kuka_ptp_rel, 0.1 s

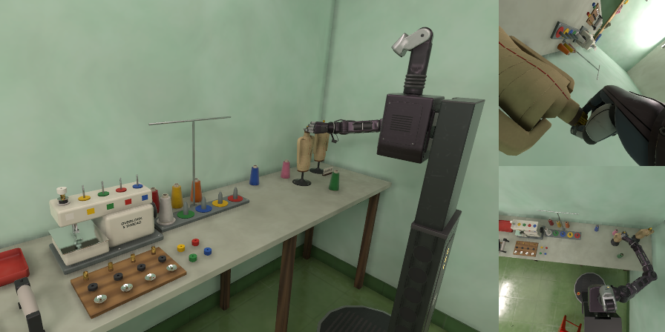R joints 50 63 -62 83 3 24 -18, 630 -273 314, 100 5 -7, -5 100 3, 3, tips 12 27 104, 13 49 105, 6 37 57, -8 34 51, -18 33 46. Torso joints 761. Base. Camera -257 1208 625, 63 -72 -30, -74 -67 5

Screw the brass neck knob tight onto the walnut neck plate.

PTP_REL {A1 -4.73, A2 -1.33, A3 5.96, A4 3.44, A5 1.07, A6 -6.90, A7 -2.89}
GRIP(0.0)
SET_index({index_x 0.1, index_y -1.0, index_z -0.6})
SET_ring({ring_x 0.1, ring_y 0.0, ring_z -1.4})
SET_little({little_x 0.0, little_y 0.1, little_z -1.0})
SET_base({forward 0.1, left -0.1, turn_left -0.05})
